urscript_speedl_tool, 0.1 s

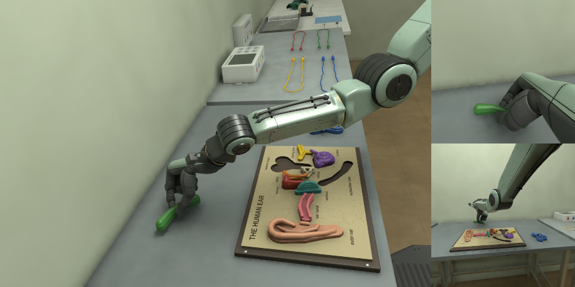R -176 545 645, -35 90 -27, -63 -1 77, 3, tips 20 41 148, 21 72 150, 8 53 77, -13 50 69. Camera 583, -7 50 86, 99 14 0

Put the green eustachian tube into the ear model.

speedl(in_tool([-0.130, 0.039, -0.105, -0.49, 0.01, 1.04]), a=5)
rq_move(255)
set_thumb([0.000, 0.000, 0.000])
set_index([0.000, 0.000, 0.000])
set_middle([0.000, 0.000, 0.000])
set_ring([0.000, 0.000, 0.000])
